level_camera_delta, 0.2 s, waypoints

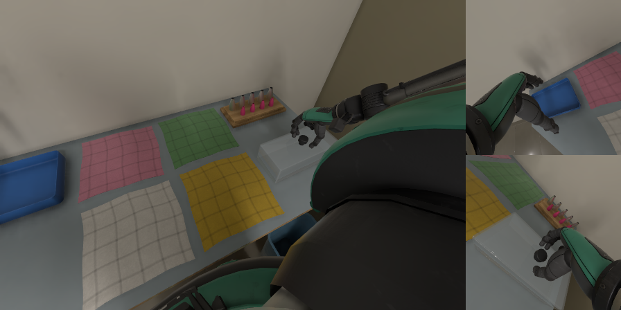R 247 434 418, 1 100 0, -63 0 78, 48, tips 15 15 124, 24 78 125, 6 78 125, -10 41 65, -21 39 60. L -497 210 203, 0 100 0, 58 0 -81, 96, tips 15 12 123, 21 -106 124, 4 -106 125, -13 -107 122, -28 -104 102. Base. Head -36 49. Camera 534, 3 78 62, 100 -4 0

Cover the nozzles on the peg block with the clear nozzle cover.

R500500500500500500490t500506500i500495500m500496500r500501499l500500500 L500500500 B500500500
